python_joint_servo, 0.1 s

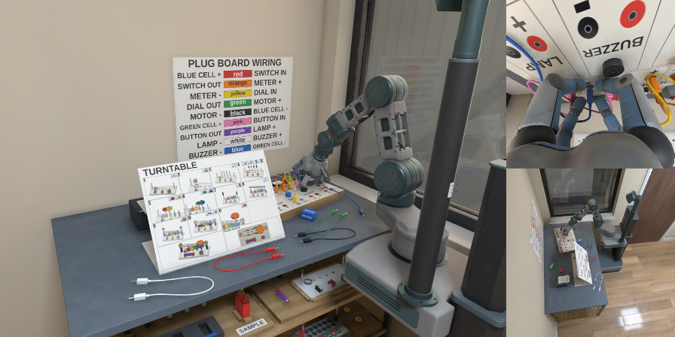R joints 26 -32 11 129 6 6 -35, 651 -65 62, 57 -5 -82, 66 63 42, 30, tips 0 -23 157, 23 0 157, 0 26 157, -26 0 158. Torso joints 562. Base. Camera -468 866 610, 81 -49 -33, -51 -86 2
arm.servo_j([0.454, -0.553, 0.190, 2.258, 0.108, 0.098, -0.605])
arm.gripper.move(0.030)
arm.move_thumb(0.000, -0.023, 0.157)
arm.move_index(0.023, 0.000, 0.157)
arm.move_middle(0.000, 0.026, 0.157)
arm.move_ring(-0.026, 0.000, 0.158)
torso.move(0.562)
base.move(0.000, 0.000, 0.000)

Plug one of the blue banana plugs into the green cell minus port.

arm.servo_j([0.451, -0.511, 0.264, 2.032, 0.065, 0.425, -0.780])
arm.gripper.move(0.038)
arm.move_thumb(0.000, -0.028, 0.159)
arm.move_index(0.025, 0.000, 0.158)
arm.move_middle(0.000, 0.028, 0.158)
arm.move_ring(-0.025, 0.000, 0.158)
